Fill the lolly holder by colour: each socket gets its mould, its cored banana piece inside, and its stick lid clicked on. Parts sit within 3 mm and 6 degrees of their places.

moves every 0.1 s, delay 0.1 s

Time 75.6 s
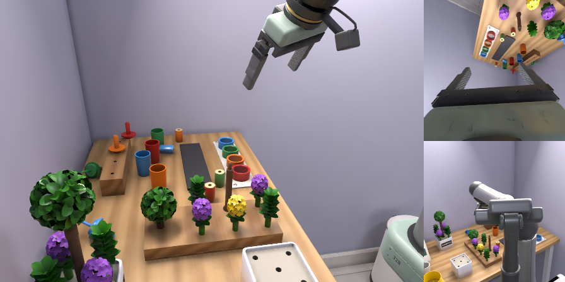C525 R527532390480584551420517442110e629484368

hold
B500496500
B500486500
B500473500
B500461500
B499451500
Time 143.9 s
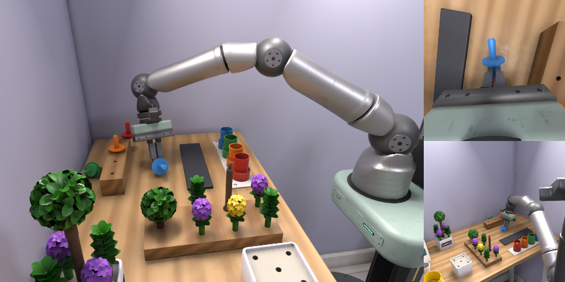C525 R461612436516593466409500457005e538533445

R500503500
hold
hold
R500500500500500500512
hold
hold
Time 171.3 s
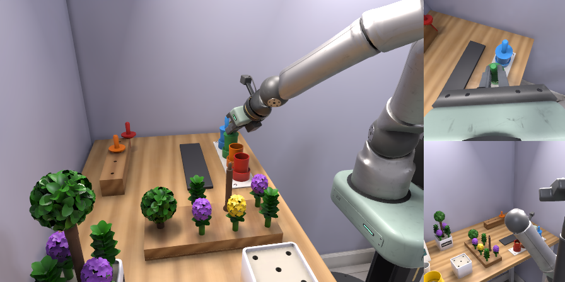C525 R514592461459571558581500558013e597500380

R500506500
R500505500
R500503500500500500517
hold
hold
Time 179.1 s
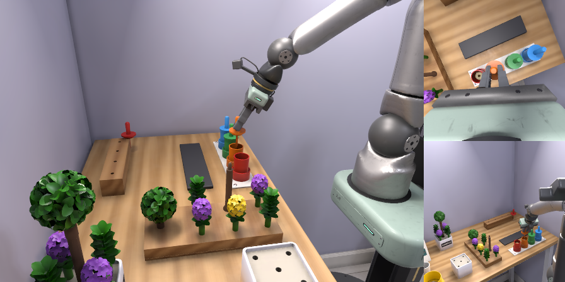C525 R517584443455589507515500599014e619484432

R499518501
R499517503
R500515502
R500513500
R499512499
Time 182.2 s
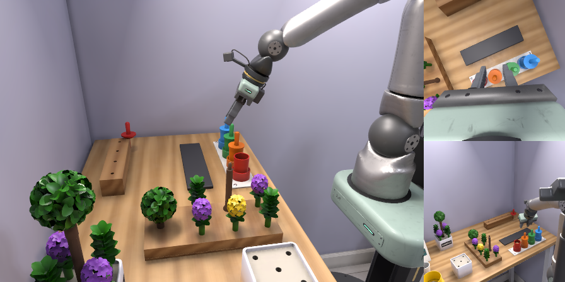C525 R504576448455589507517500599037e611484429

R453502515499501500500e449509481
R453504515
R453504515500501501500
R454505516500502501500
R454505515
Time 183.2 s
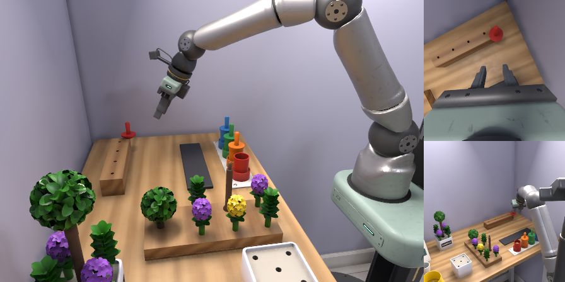C525 R455580464456589508520502598037e559506425

R458506514500501501500
R463507512
R473507509
R484507505
R493503502
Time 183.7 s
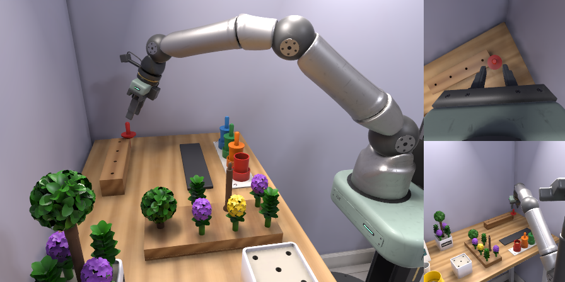C525 R435584470456589508522502598037e544522432

hold
hold
hold
R498510500
R496519500
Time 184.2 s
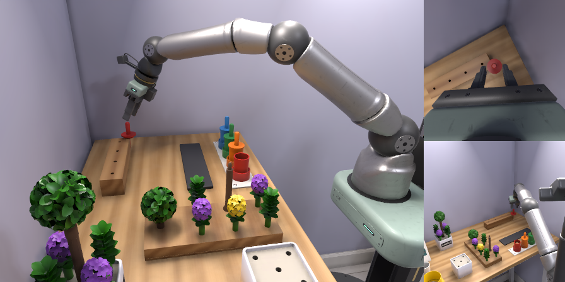C525 R434585470455589508522502598037e543523432

R495524500499501500500
R495522500
R496519501
R497513500
R499507500
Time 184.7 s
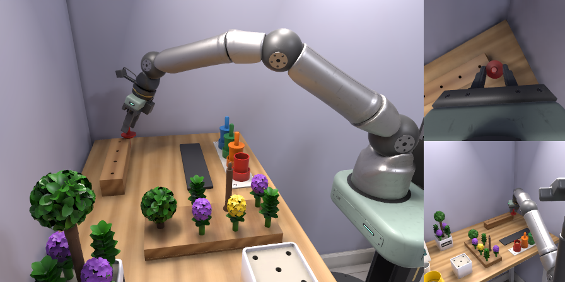C525 R432597470455589508523503597037e540527433

hold
hold
R500499500500500500463
hold
hold
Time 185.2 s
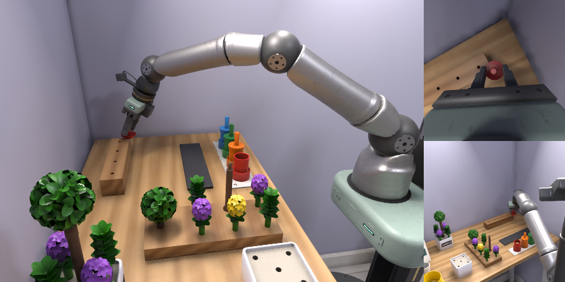C525 R431598471455589508523503597014e540528433

hold
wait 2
R500489499
R500477499
R501469500
R503469500500499500500
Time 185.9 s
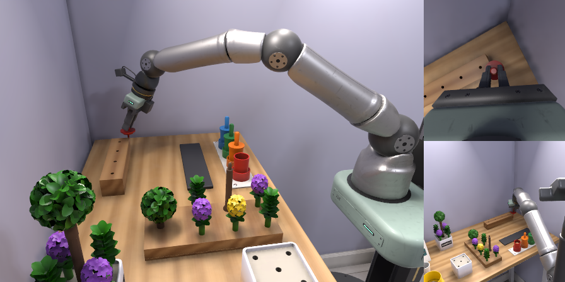C525 R431591470455589508523503597014e541525433

R513474495e513482491
R525480489500498500500
R536486483501497500500
R543492481501497500500
R545496478500497499500
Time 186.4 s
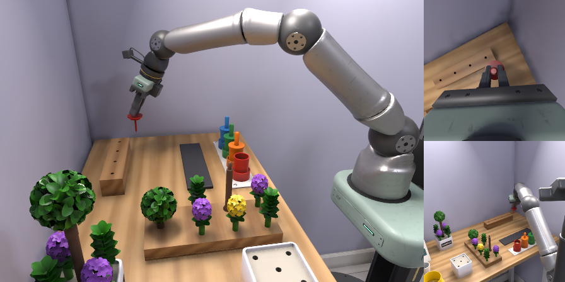C525 R444579465454589507519502598014e556509426

R545498478500497499500
R545499478501497499500
R545499478500497499500
R545499478500497499500
R545499479500497499500
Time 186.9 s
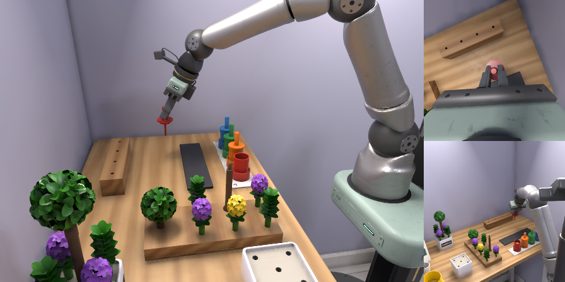C525 R469578453454589504513502599014e579493422

R545499478500497499500
R545499478501497500500
R544498478501496500500
R544498478500496499500
R545499479500497499500
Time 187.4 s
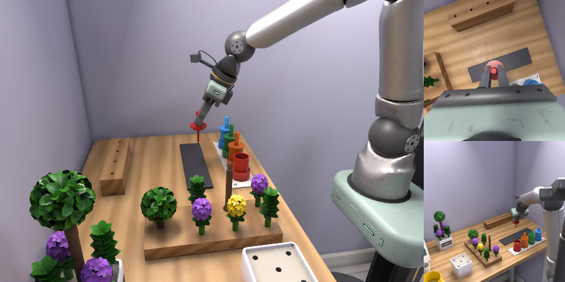C525 R494577440454589502506501600014e604485426

R545500478500497500500
R541501480500497500500
R536502483
R526504487500498499500
R515505492
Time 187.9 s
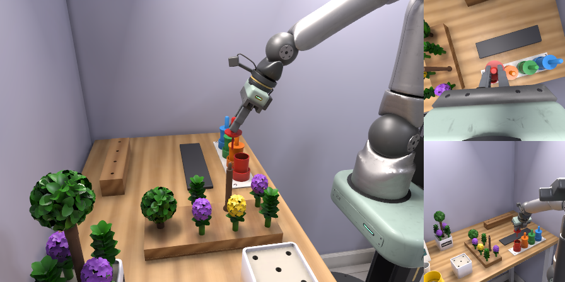C525 R517578429454589500502500600014e625484435

R507504496
hold
hold
hold
R500508501
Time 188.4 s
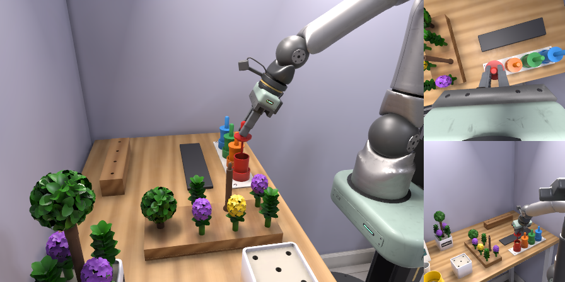C525 R519579428454589500500500600014e626484436

R500516501
R500519500
R500518500
R501518500
R501517500
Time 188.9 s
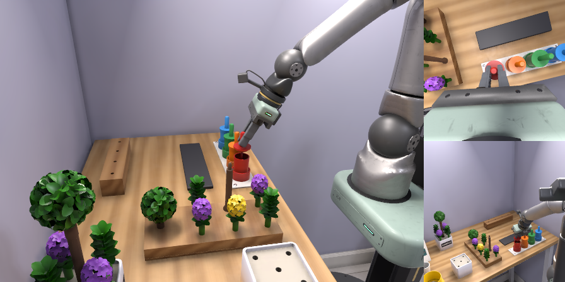C525 R519589428454589500500500600014e620484433

R501514500
R499512500
R498512500
R498512500
R499513500
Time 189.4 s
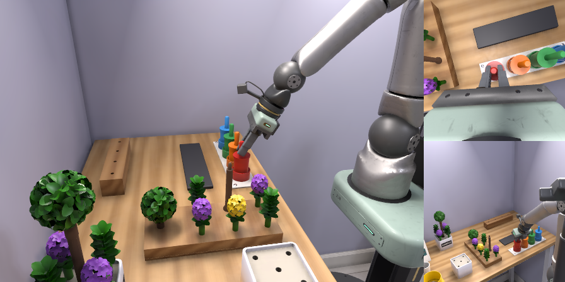C525 R519594428453588500501500600014e615484430

R500512500
R502506500501500498500
R503500499
R503495499
R502492500
